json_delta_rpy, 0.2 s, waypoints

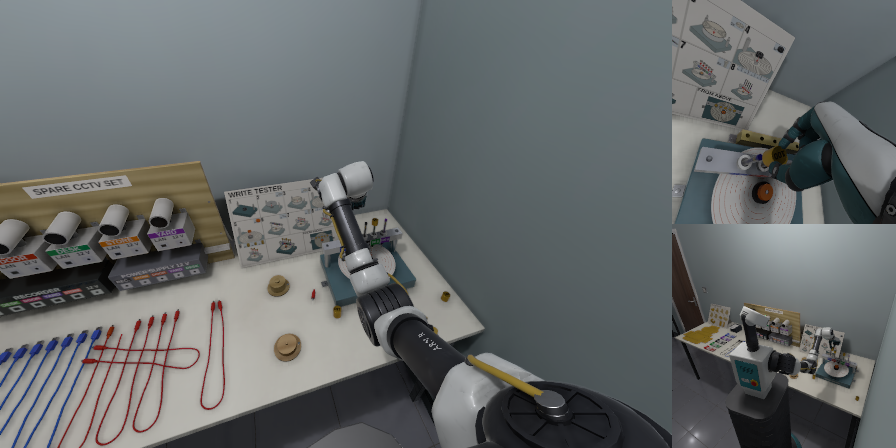R 622 -367 258, 0 0 -100, 87 -50 0, 10, tips 15 30 125, 15 64 125, 7 45 63, -10 43 56, -22 42 51. Base. Camera 73 -43 736, 70 -35 -62, -45 -89 0

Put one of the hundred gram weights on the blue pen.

{"arm": {"position": {"x": 3.4, "y": 10.4, "z": -6.0}, "rotation": {"roll": -1.0, "pitch": 1.2, "yaw": 0.0}, "grip": 0.00, "thumb": {"thumb_x": 0.6, "thumb_y": 10.4, "thumb_z": -2.5}, "index": {"index_x": 2.0, "index_y": -10.6, "index_z": -3.0}, "middle": {"middle_x": 0.0, "middle_y": 0.1, "middle_z": 0.0}, "ring": {"ring_x": -0.2, "ring_y": 0.3, "ring_z": -0.3}, "little": {"little_x": 0.4, "little_y": 0.0, "little_z": 0.2}}, "base": {"forward": 0.0, "left": 0.2, "turn_left": 0.0}}
